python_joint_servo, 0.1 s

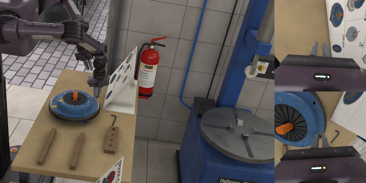R joints 98 -1 -128 79 -54 15 -125, 485 13 130, -1 -1 -100, 89 45 -1, 11. L joints 83 77 -112 129 -53 -39 27, 394 291 150, 38 8 -92, 90 -27 35, 16. Torso joints 838. Base. Camera 644 -1544 1119, 3 86 -51, 99 5 15
right.servo_j([1.716, -0.017, -2.231, 1.376, -0.945, 0.264, -2.181])
right.gripper.move(0.011)
left.servo_j([1.444, 1.338, -1.953, 2.255, -0.931, -0.677, 0.468])
left.gripper.move(0.016)
torso.move(0.838)
base.move(0.000, 0.000, 0.000)

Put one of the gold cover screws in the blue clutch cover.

right.servo_j([1.750, -0.135, -2.266, 1.393, -0.883, 0.294, -2.451])
right.gripper.move(0.000)
left.servo_j([1.444, 1.337, -1.953, 2.255, -0.931, -0.677, 0.468])
